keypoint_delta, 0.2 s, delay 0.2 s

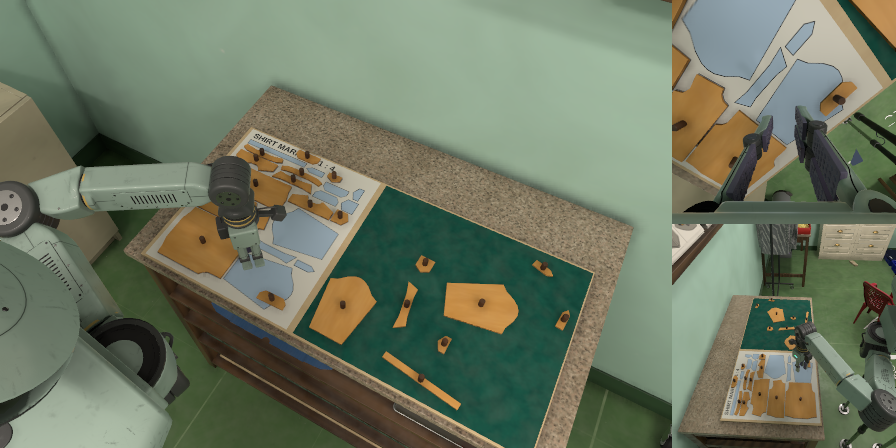R -195 964 561, -1 100 1, 25 1 -97, 28. Base. Camera 1042, -1 84 55, 100 2 0

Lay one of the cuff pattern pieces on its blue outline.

R533511428501501498503500499 B500500500
